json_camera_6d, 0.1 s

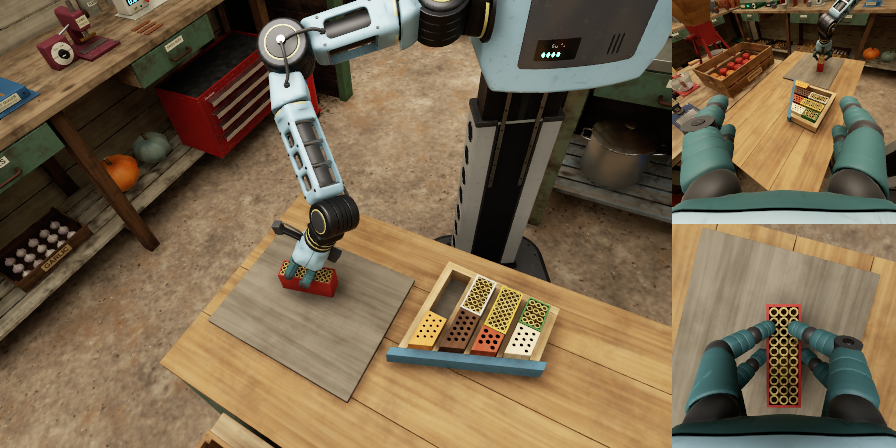R -79 96 914, -35 50 80, 27 -76 59, 12, tips 19 -16 129, 19 12 127, -19 25 131, -19 -26 131. L 549 37 514, -88 34 33, 0 -69 73, 112, tips 19 66 131, 19 -66 131, -19 -66 131, -19 66 131. Base. Camera 824, -13 -64 -76
{"right": {"position": [-0.079, 0.096, 0.914], "rotation": [-0.898, -0.422, -0.127, 0.274, -0.759, 0.590], "gripper": 0.012, "thumb": [0.019, -0.016, 0.129], "index": [0.019, 0.012, 0.127], "middle": [-0.019, 0.025, 0.131], "ring": [-0.019, -0.026, 0.131]}, "left": {"position": [0.549, 0.037, 0.514], "rotation": [-0.474, -0.640, -0.604, 0.005, -0.688, 0.725], "gripper": 0.112, "thumb": [0.019, 0.066, 0.131], "index": [0.019, -0.066, 0.131], "middle": [-0.019, -0.066, 0.131], "ring": [-0.019, 0.066, 0.131]}, "base": [0.000, 0.000, 0.000]}

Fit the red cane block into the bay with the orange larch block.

{"right": {"position": [-0.080, 0.091, 0.907], "rotation": [-0.898, -0.422, -0.127, 0.274, -0.759, 0.590], "gripper": 0.012, "thumb": [0.019, -0.017, 0.128], "index": [0.019, 0.011, 0.127], "middle": [-0.019, 0.010, 0.126], "ring": [-0.019, -0.011, 0.126]}, "left": {"position": [0.549, 0.037, 0.514], "rotation": [-0.474, -0.640, -0.604, 0.005, -0.688, 0.725], "gripper": 0.112, "thumb": [0.019, 0.066, 0.131], "index": [0.019, -0.066, 0.131], "middle": [-0.019, -0.066, 0.131], "ring": [-0.019, 0.066, 0.131]}, "base": [0.000, 0.000, 0.000]}
